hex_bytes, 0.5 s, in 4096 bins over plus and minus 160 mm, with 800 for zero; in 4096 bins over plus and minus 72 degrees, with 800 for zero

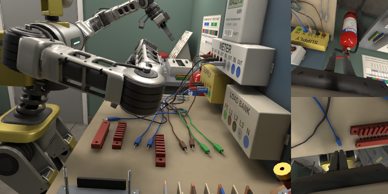R -95 271 713, -48 88 -5, 10 0 -100, 3. L 130 68 1096, 64 77 -2, 4 0 100, 21. Base. Camera 334, 1 32 95, 100 -4 0

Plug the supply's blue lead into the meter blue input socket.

85680E8AB7BE805774F04800800800800800800CFB800800800
